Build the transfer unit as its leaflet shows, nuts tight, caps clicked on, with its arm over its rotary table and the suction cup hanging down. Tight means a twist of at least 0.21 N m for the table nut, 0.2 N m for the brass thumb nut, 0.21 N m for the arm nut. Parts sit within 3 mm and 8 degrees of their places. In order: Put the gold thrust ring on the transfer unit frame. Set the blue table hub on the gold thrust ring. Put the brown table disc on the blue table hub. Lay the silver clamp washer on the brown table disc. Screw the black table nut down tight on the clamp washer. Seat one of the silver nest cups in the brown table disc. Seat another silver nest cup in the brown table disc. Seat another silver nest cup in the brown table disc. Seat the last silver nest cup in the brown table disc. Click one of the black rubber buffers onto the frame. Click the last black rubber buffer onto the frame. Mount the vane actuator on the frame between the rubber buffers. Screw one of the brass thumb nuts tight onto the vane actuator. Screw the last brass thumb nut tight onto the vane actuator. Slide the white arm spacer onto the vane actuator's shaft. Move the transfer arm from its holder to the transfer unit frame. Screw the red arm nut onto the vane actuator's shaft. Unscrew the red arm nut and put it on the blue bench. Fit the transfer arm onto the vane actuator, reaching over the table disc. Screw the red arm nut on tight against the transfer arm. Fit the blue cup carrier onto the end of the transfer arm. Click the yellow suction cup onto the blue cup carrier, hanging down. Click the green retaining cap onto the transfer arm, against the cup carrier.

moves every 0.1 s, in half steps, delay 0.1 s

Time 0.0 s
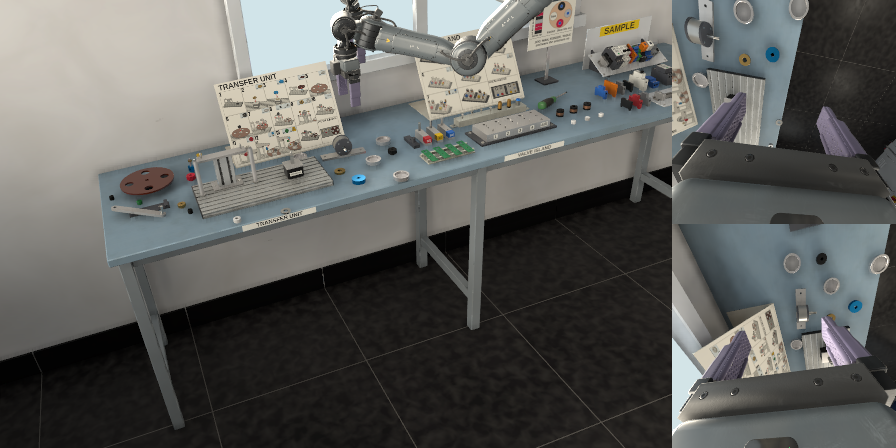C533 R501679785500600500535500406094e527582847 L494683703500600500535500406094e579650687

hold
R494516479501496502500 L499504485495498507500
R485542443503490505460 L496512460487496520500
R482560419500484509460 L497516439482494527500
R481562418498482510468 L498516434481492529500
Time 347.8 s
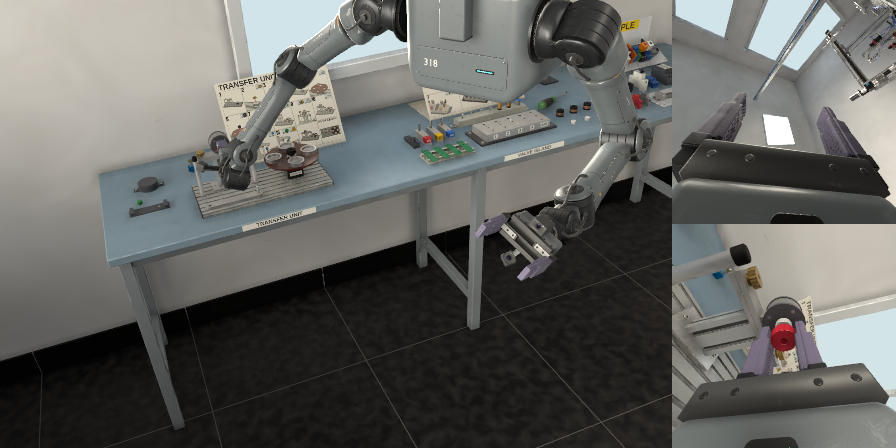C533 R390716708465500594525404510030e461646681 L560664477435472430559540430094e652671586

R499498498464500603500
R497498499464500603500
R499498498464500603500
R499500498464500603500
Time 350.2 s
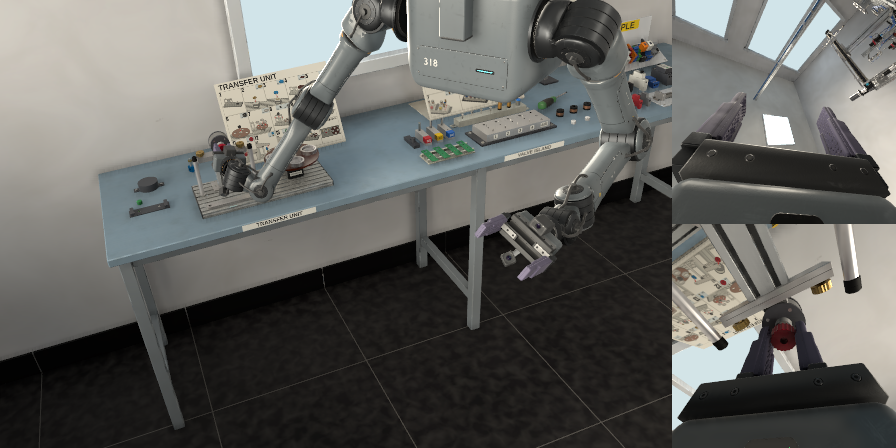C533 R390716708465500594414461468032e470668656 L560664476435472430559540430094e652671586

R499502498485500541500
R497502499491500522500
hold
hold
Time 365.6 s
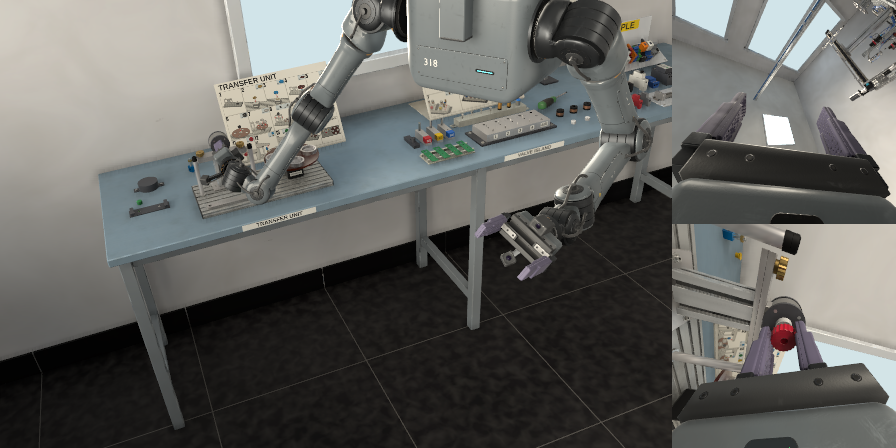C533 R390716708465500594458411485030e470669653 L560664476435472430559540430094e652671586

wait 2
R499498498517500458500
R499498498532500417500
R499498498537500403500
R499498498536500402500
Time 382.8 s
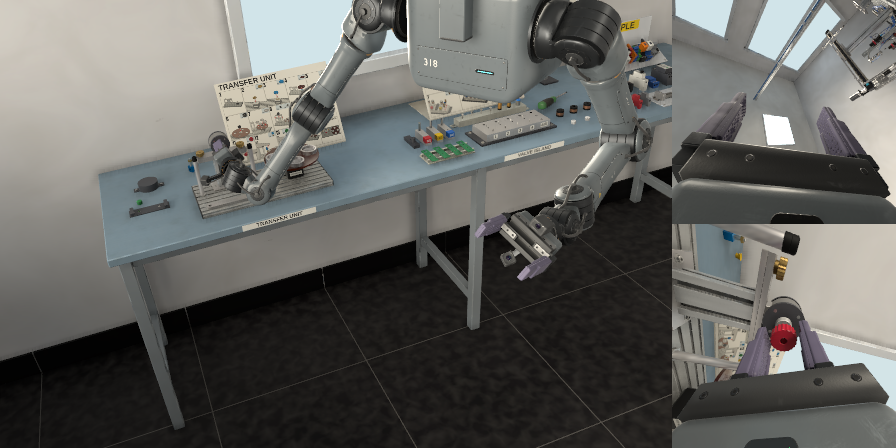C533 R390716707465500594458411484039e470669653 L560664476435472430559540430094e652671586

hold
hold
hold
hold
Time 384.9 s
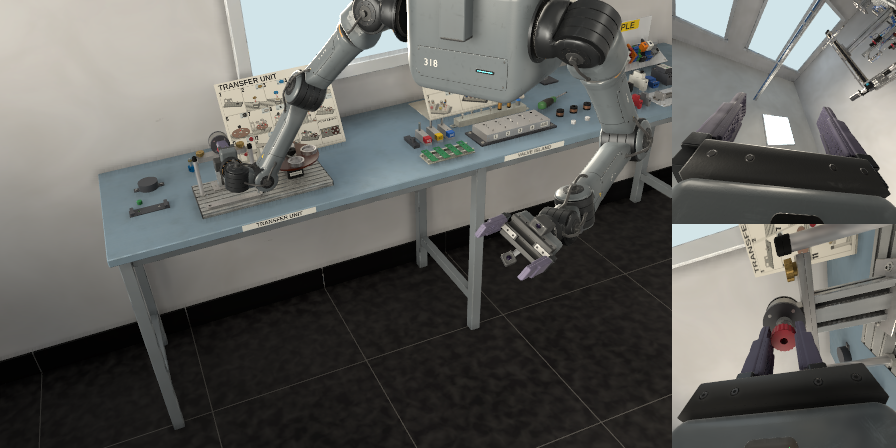C533 R391716707465500594514599505030e465657671 L560664476435472430559540430094e652671586

R497498499538502401500
R497498499538502401500
R497500499536500402500
R497500499536500402500
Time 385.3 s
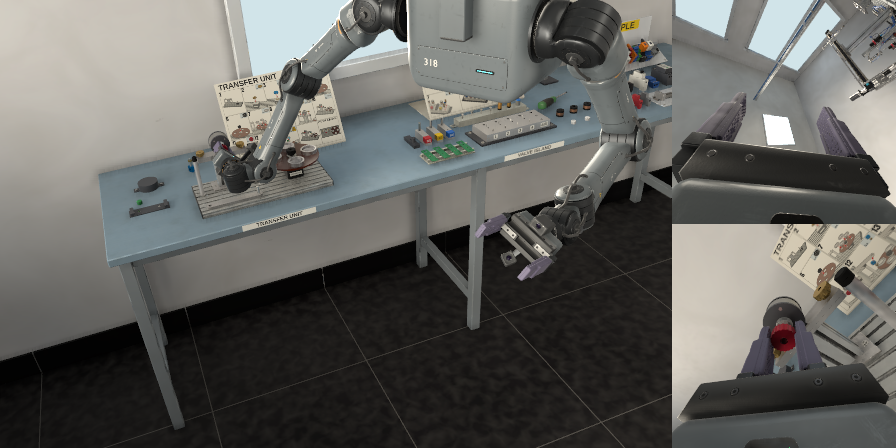C533 R391716707465500594576558529030e462651677 L560664476435472430559540430094e652671586

R497500499536500402500
R497500499536502402500
R497500499536502402500
R497500499536502402500
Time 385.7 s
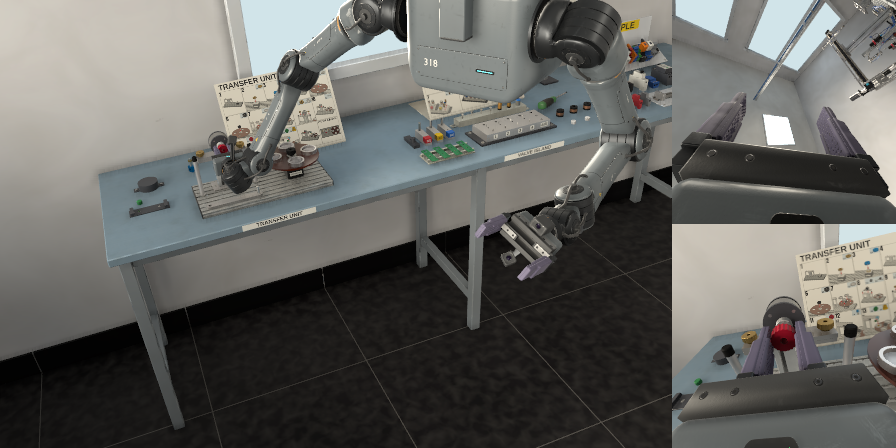C533 R391716707464500593592482535030e462647680 L560664476435472430559540430094e652671586

R497500499536502402500
R498500501536502402500
R498500501534500403500
R498500501536500402500
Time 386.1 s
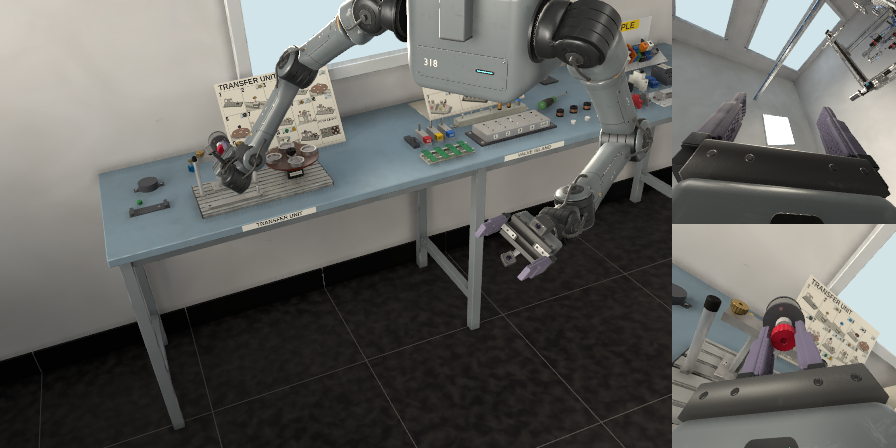C533 R391716707465500594552417519030e461646681 L560664476435472430559540430094e652671586

R500500500536500402500
R500500500534500403500
R500500500534500403500
R500500500537502403500
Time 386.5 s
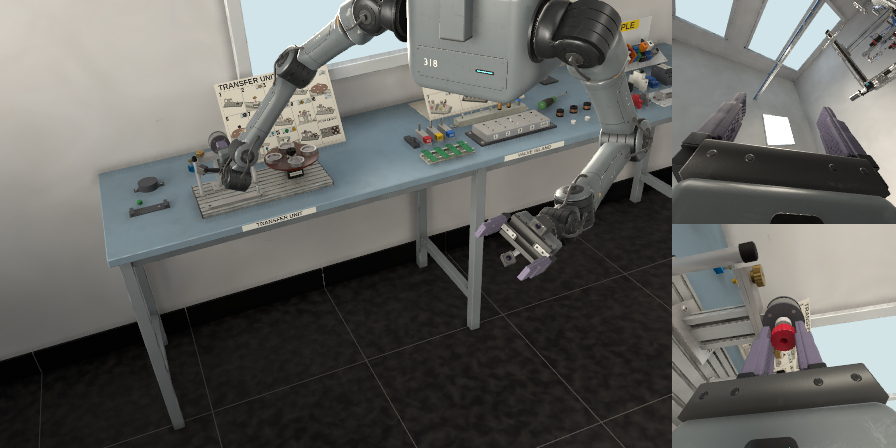C533 R391716707464500593480402493030e460646680 L560664476435472430559540430094e652671586

R499500498537502403500
R500500500535500409500
R500500500521500443500
hold
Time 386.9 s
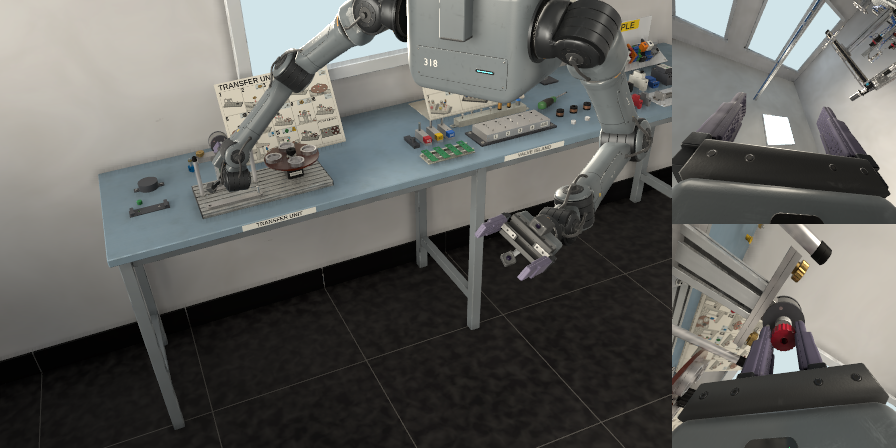C533 R391716707464500593424442471030e458647675 L560664476435472430559540430094e652671586

hold
hold
R499500498
R501500493
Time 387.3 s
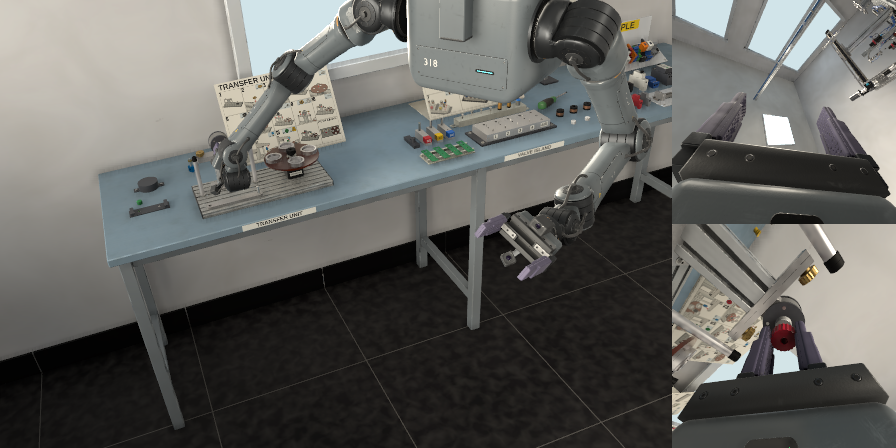C533 R391716707465500594422444471030e458648675 L560664476435472430559540430094e652671586

R504500489
R504498489
R504498489
R504500491
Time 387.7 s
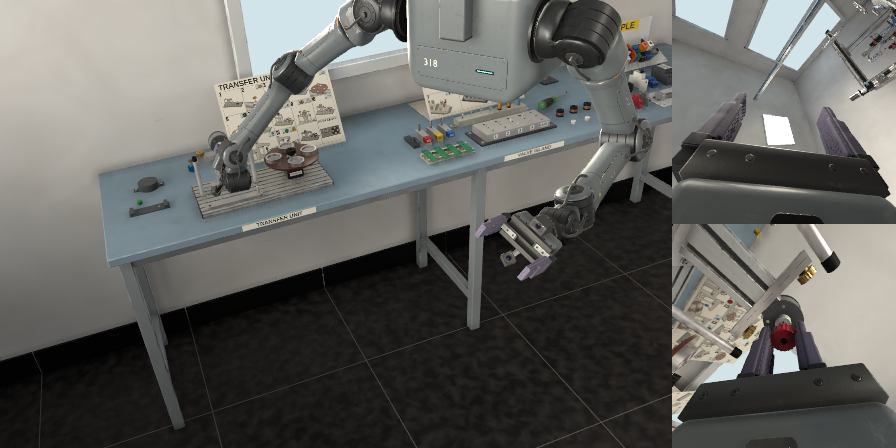C533 R391716704465500594422444471030e459648675 L560664476435472430559540430094e652671586

R504502494
R501500497
hold
hold
R502506486496502502500
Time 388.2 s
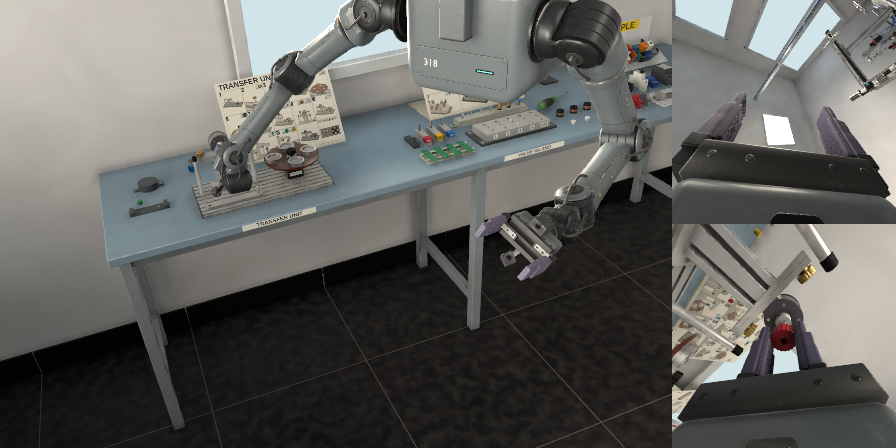C533 R392716703465500594422444471030e459649675 L560664476435472430559540430094e652671586

R504514471490502507500
R496524473482504513500
R487530487475506517500
R484528499471508519500
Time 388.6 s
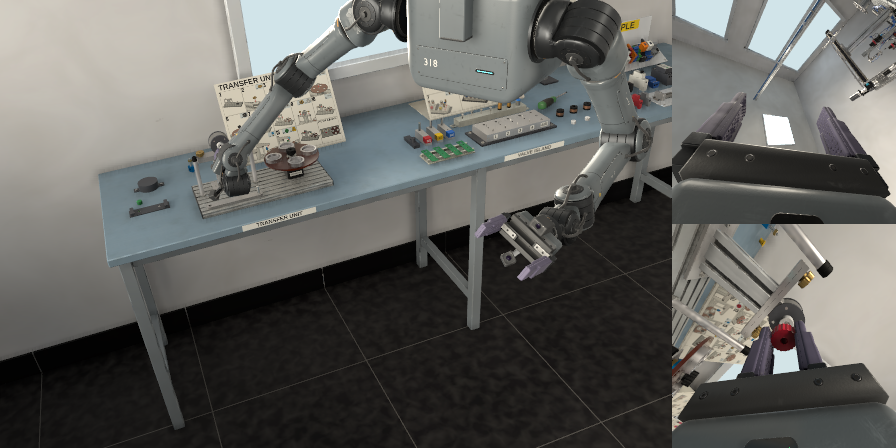C533 R391720699467507594426436479030e459650672 L560664476435472430559540430094e652671586

R486526507470510520500
R491524509470512520500e506498513
R493520508471514519500e511500517
R497518508471514519500e512502514
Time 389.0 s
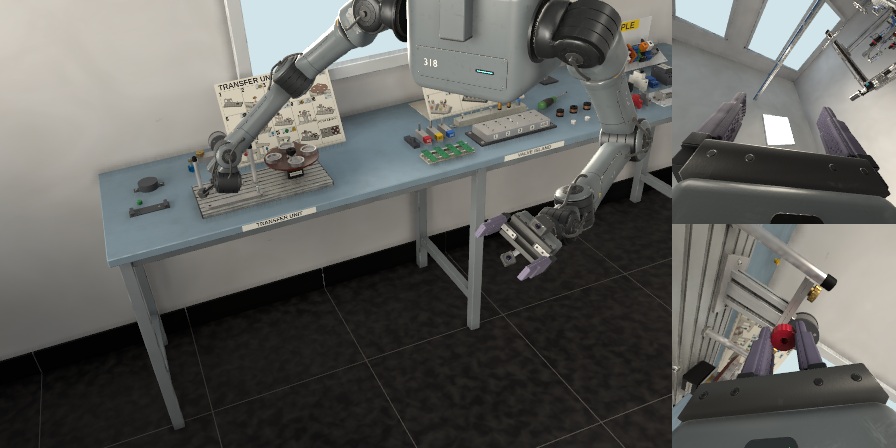C533 R389725700473524593436424501030e460650674 L560664476435472430559540430094e652671586

R503516505471516519500
R504512504476518519500
R506512504479520520500
R509510500479520521500
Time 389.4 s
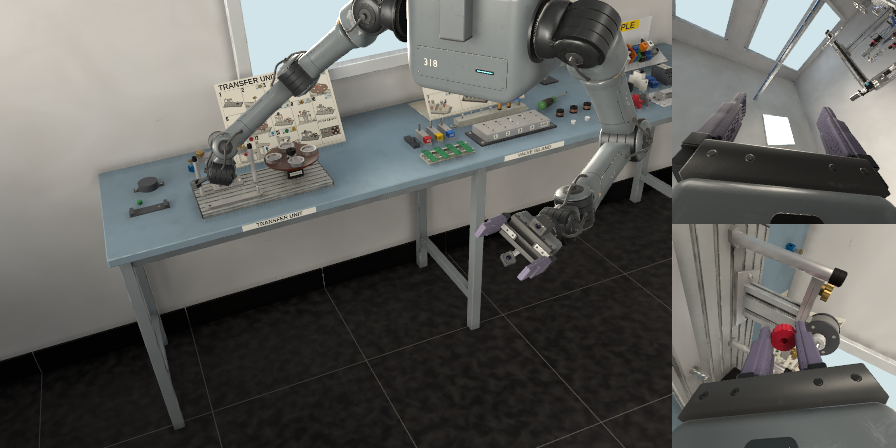C533 R389729701480539590449418524030e462651676 L560664476435472430559540430094e652671586

R513508498479522521500
R513508498481522521500
R513506498484524521500
R515504499487524522500
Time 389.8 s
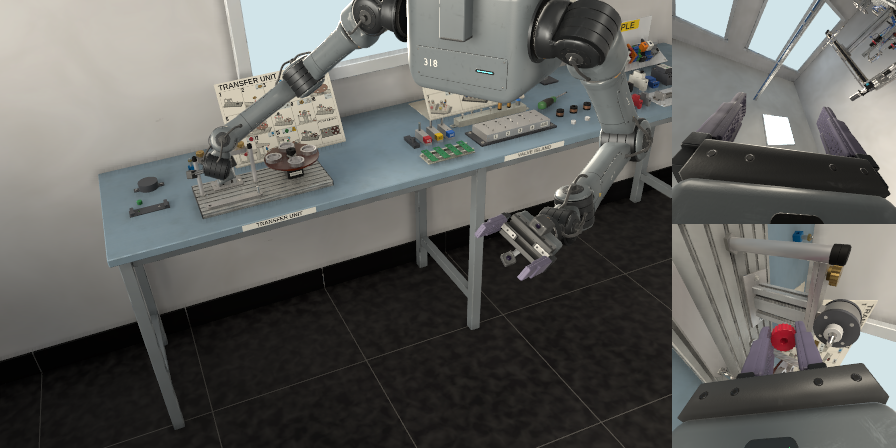C533 R391730701488550586468416544030e466654678 L560664476435472430559540430094e652671586

R515504499487524524500
R514504497487526524500
R513504496489526523500
R513506496491526522500
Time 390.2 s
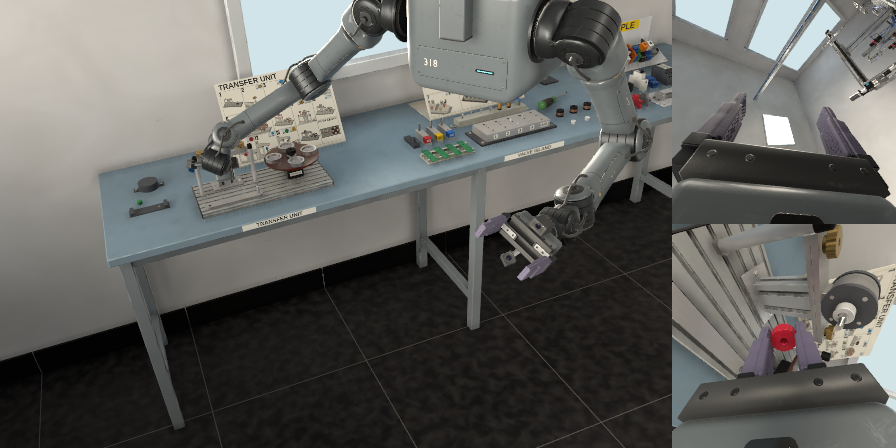C533 R395731700495557582494418556030e470657679 L560664476435472430559540430094e652671586

R516506496491526522500
R515508495491526522500
R513508494492526524500
R512508492492528524500
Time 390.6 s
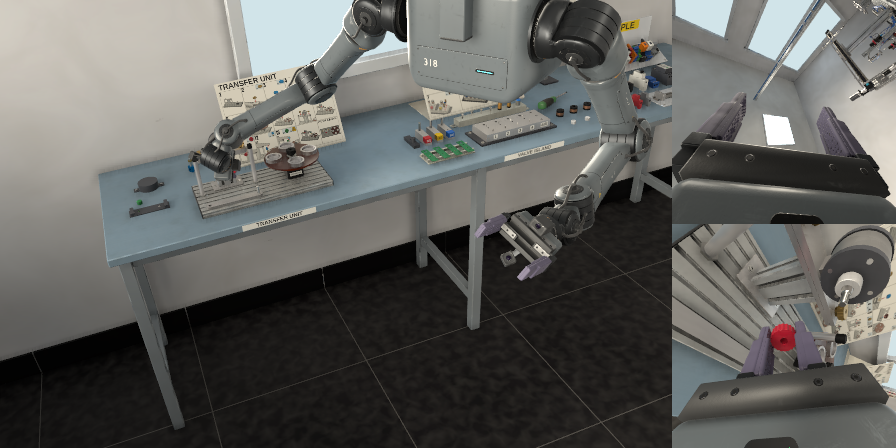C533 R398733699501562578520423561030e474660679 L560664476435472430559540430094e652671586

R513508494493528521500
R513510491493528521500
R511510490493528521500
R512510492493528521500
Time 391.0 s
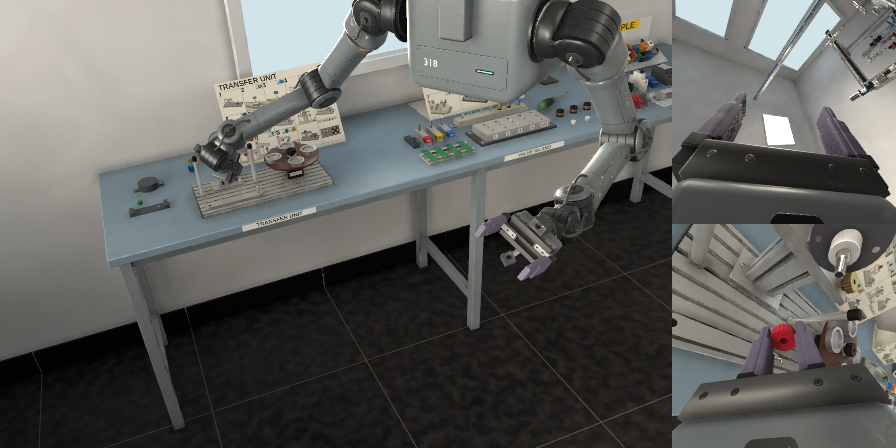C533 R401735698506567574545432558030e477663677 L560664476435472430559540430094e652671586

R512508492493528521500
R511510490495530521500
R510510488495530521500
R510510488495530521500
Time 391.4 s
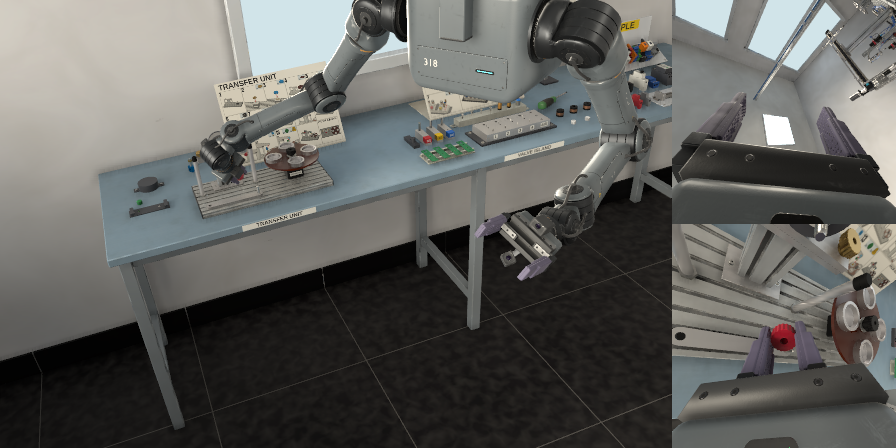C533 R403737696511572568567444548030e479666675 L560664476435472430559540430094e652671586

R511510490495528521500
R508510489494528519500
R508510489494530519500
R507508487494532519500
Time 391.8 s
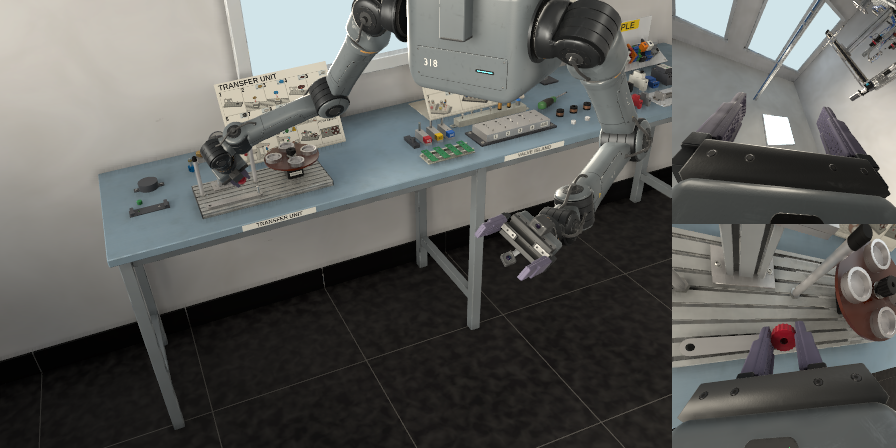C533 R405739693514577562584458534030e482668673 L560664476435472430559540430094e652671586

R507508487494530519500
R507508487494530519500
R507508487496532518500
R507508487495532516500
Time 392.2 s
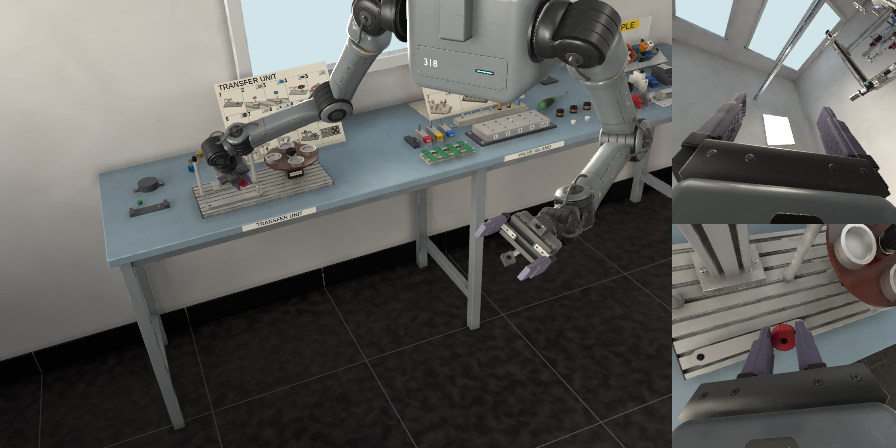C533 R407741691517583554595472514030e484671670 L560664476435472430559540430094e652671586

R505508488495532516500
R505508488495532516500
R504508487495532516500
R504508487495532516500
